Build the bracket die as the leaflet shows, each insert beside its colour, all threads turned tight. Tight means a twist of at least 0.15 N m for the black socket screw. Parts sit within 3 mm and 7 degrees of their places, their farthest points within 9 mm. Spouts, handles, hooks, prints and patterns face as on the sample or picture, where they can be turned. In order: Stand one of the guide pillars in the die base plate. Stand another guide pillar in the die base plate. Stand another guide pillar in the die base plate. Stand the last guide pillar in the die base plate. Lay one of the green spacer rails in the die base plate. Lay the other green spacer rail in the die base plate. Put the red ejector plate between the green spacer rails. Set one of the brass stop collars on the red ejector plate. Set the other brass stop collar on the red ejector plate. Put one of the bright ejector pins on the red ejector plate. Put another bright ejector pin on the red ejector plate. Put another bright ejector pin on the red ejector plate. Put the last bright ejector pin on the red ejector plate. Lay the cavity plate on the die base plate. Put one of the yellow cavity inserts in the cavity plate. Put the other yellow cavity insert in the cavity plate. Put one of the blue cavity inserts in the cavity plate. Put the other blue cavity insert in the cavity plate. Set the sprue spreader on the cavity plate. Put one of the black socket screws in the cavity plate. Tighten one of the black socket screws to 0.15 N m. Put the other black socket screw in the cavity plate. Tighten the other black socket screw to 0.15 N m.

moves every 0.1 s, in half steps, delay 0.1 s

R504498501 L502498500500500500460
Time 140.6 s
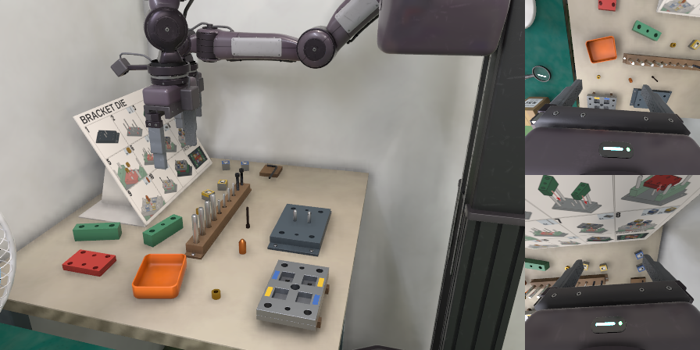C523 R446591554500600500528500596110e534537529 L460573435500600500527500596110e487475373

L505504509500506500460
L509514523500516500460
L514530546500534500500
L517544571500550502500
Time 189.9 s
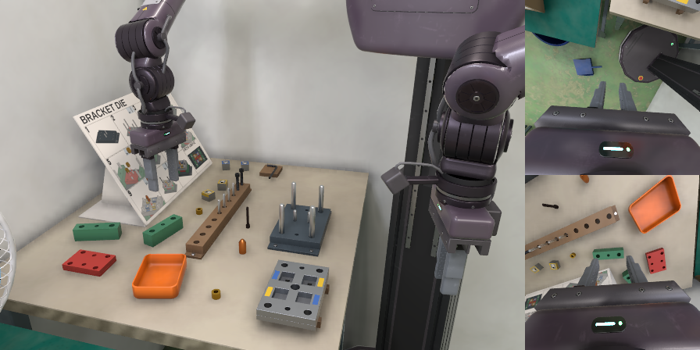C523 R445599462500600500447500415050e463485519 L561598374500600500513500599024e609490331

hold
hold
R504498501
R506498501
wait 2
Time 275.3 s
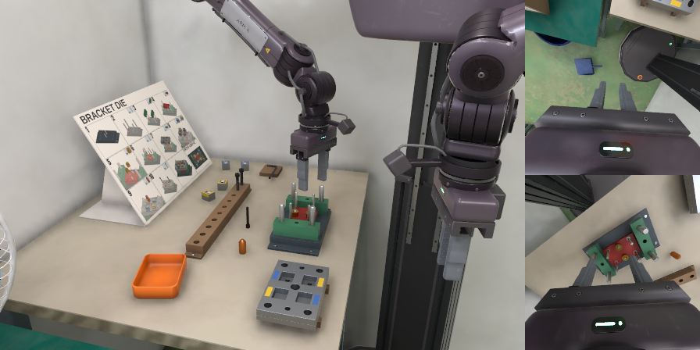C523 R526606478500600500435500424069e467498520 L561592374500600500513500599024e609484331

R489502432500434500534
R485510426500432500500e490560450
R482512423500432500500e492566438
R481512425502432502500
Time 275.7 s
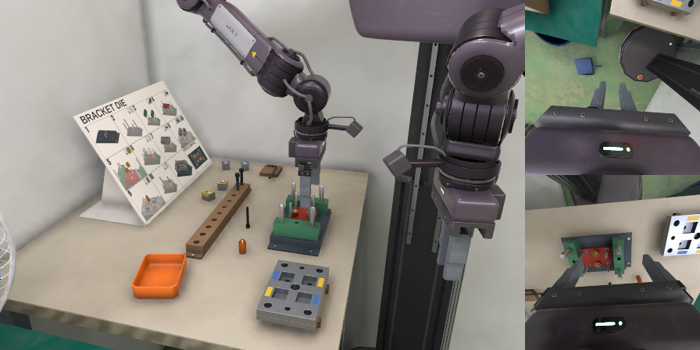C523 R522607462501600499480499402110e465505513 L561592374500600500513500599024e609485331

R485514428502432502500
R485514426500432500500
R485514426500434500500
R483514425500434500500
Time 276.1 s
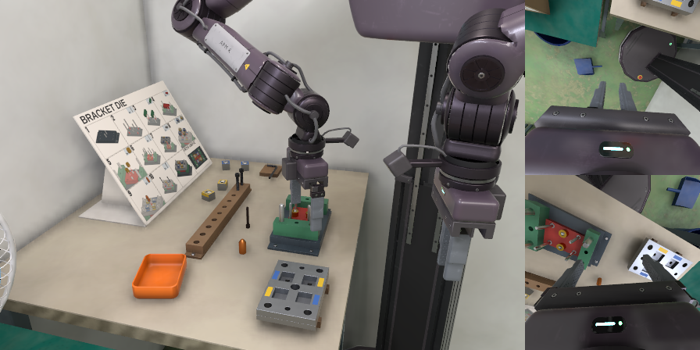C523 R518610444500600500531500405110e465518498 L561592374500600500513500599024e609484331

R486512424500434500500
R486512424500434500500
R486512424500434500500
R485514428500434502500
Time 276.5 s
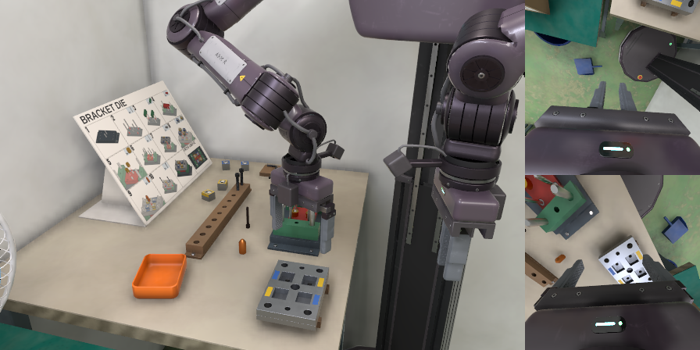C523 R515613427501600500574500433110e465524483 L561592374500600500513500599024e609484331

R486518436500436502500
R489520446498444500500
R493526463498466500500
R497528479
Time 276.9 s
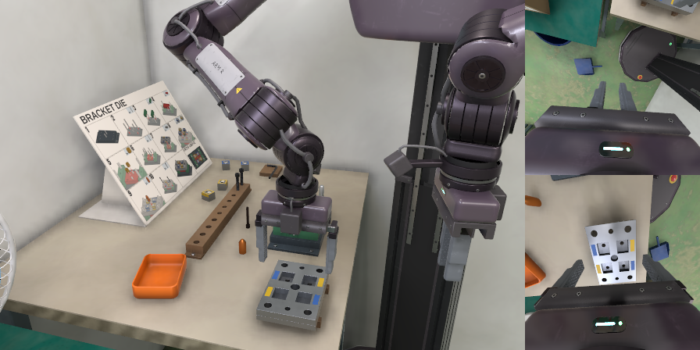C523 R512618413500600500596500471110e466525469 L561592374500600500513500599024e609484331

R499516492
R500504500
hold
R502498502500500500500
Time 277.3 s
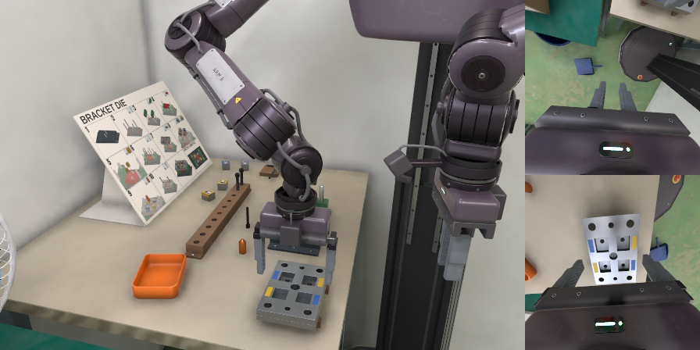C523 R511621411500600500596500473110e468527467 L561592374500600500513500599024e609484331

hold
R502500500
R502510500
R504520502
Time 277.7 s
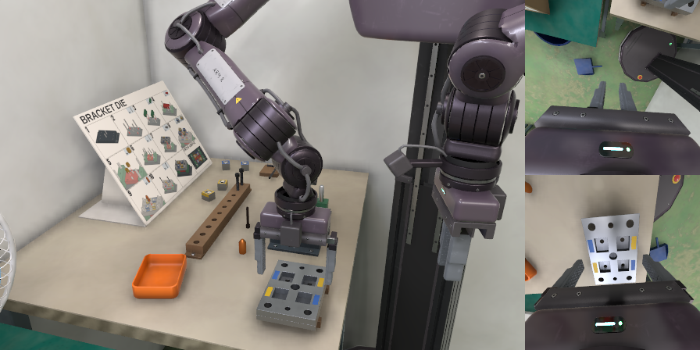C523 R511621411500600500596500473110e468527467 L561592374500600500513500599024e609484331

R504530501
R502536500
R502532502
R502524502500500500460
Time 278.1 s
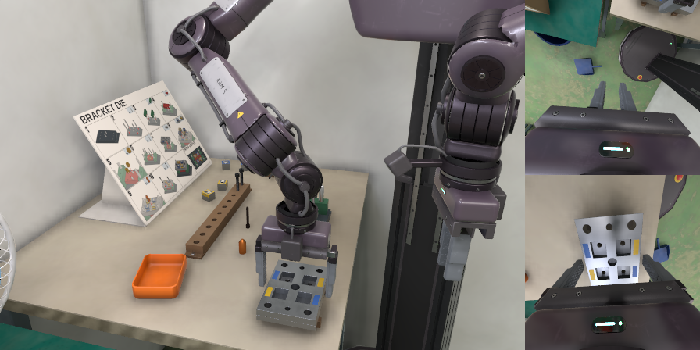C523 R512628411500600500596500473110e469528466 L561592374500600500513500599024e609484331

R500514500498500500460
R500506500498500500460
R502502502500500500460
R502500502500500500490
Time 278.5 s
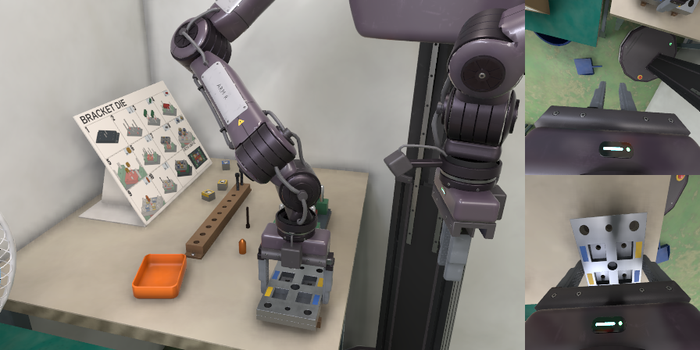C523 R512631411500600500596500473100e470529466 L561592374500600500513500599024e609484331

R502500502500500500490
R502500502500500500490
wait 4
R502486502
R501466504
R503432506
R505406511
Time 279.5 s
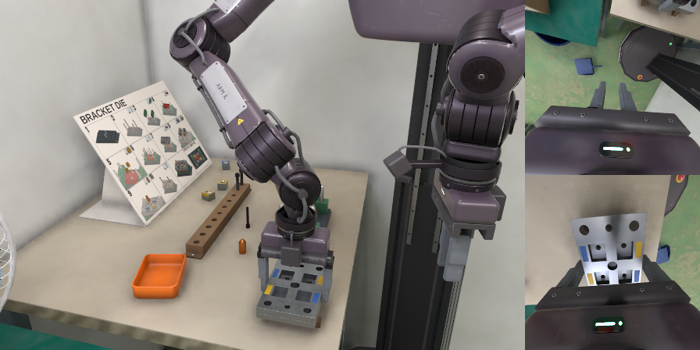C523 R512630412500600501596500473100e470529467 L561592374500600500513500599024e609485331

R507398539
R510420566e472468543
R513450588e478470558
R514472597e483472568
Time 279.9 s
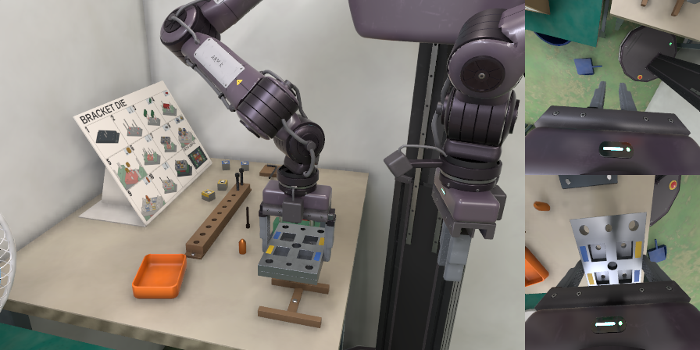C523 R513612420500600500596500473100e464523474 L561592374500600500513500599024e609484331

R515476601e487466573
R515476599e490460575
R515476599e494452578
R515476599e496442580
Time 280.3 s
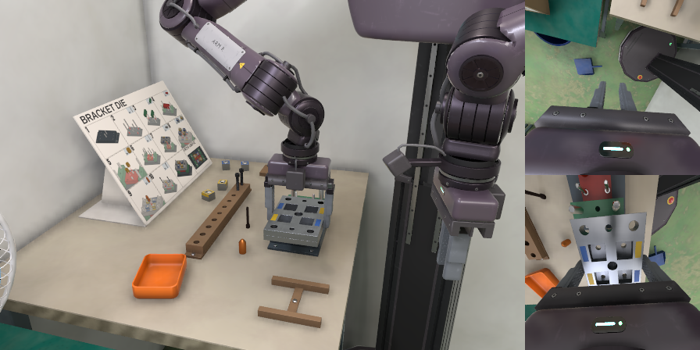C523 R515609442500600499596500473100e461516491 L561592374500600500513500599024e609484331

R517476601e501432583
R517478599500502498500e506420581
R518484595
R516492583
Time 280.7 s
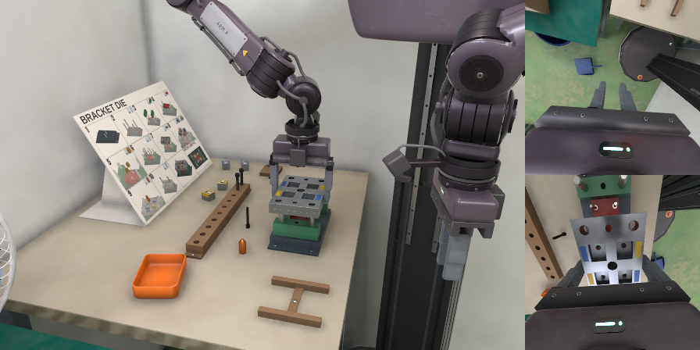C523 R518607463500600500596500473100e462502509 L561592374500600500513500599024e609484331

R513502558
R508506529
R503500508
R504492501
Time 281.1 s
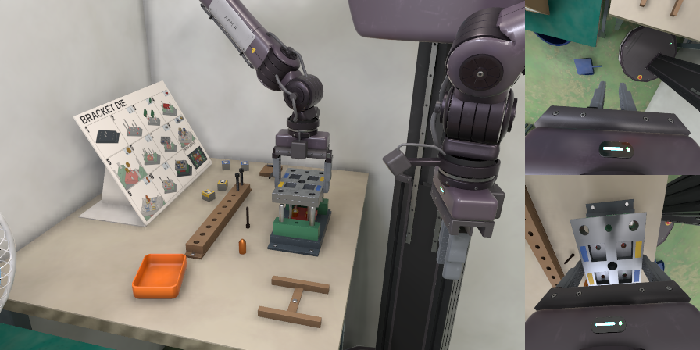C523 R519609477500600500596500472100e464496516 L561592375500600500513500599024e609484331

hold
hold
hold
hold
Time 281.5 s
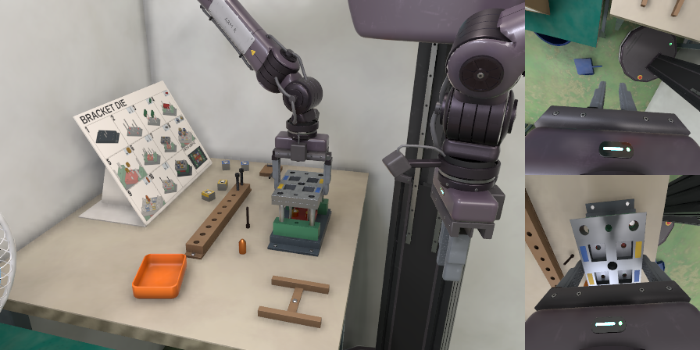C523 R519610476500600500596500472100e464496516 L561592374500600500513500599024e609484331

R506486503
R508488503
hold
hold
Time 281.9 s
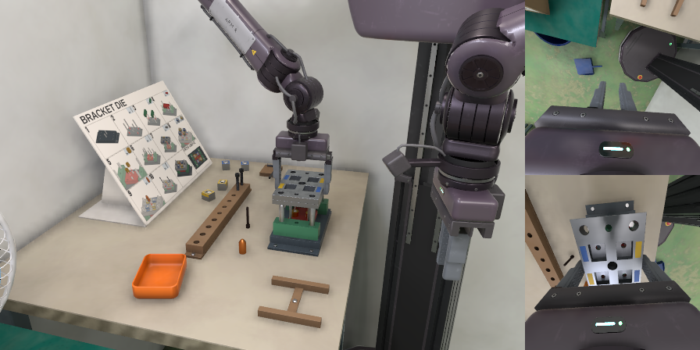C523 R520610477500600500596500473100e464496516 L561592374500600500513500599024e609484331

hold
R504486499
R506486499
hold
R506488501
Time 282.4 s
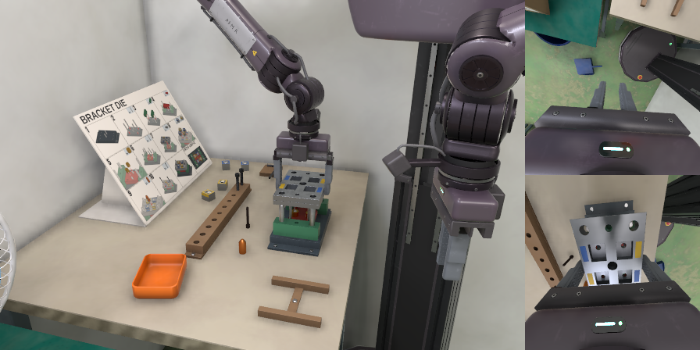C523 R520610477500600500596500472100e464497515 L561592374500600500513500599024e609484331

R504490501
R504494501
R504494501
R504492502
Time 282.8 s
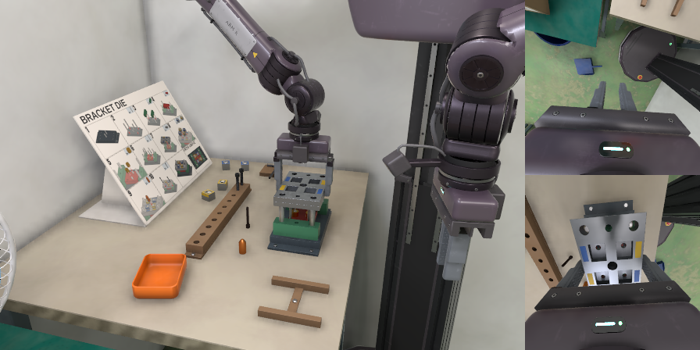C523 R520611476500600500596500472100e464497515 L561592374500600500513500599024e609484331

R504492502
R504494502
hold
R506488503502500500500
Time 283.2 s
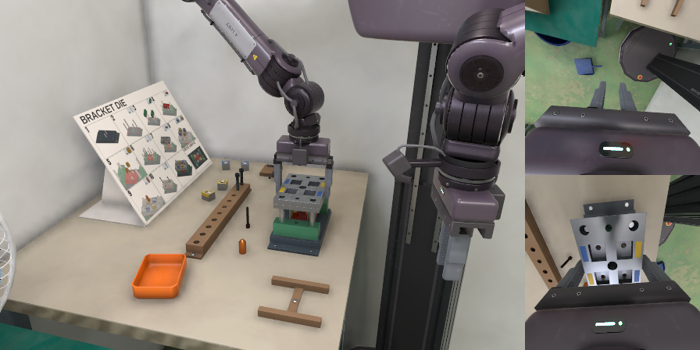C523 R520613477500600500596500473100e464498515 L561592374500600500513500599024e609484331

hold
hold
R504492501
R504498501
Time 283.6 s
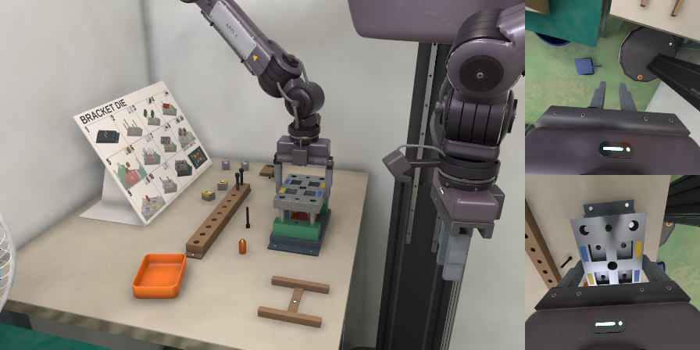C523 R520613477500600500596500472100e464499514 L561592374500600500513500599024e609484331

R504502501
R504504501
R504506501
R504508501
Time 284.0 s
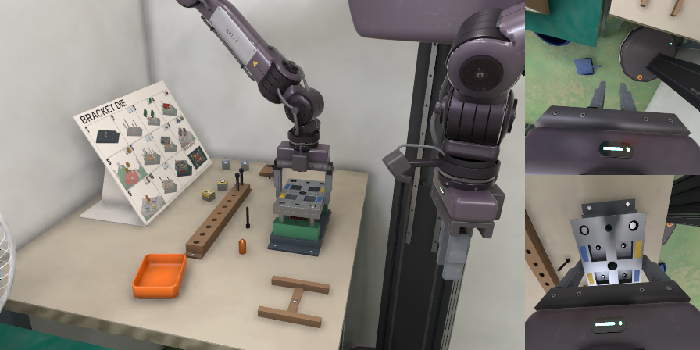C523 R520616476500600500596500472100e464501513 L561592374500600500513500599024e609484331

R504506501
R504504502
R504502502
R504498501
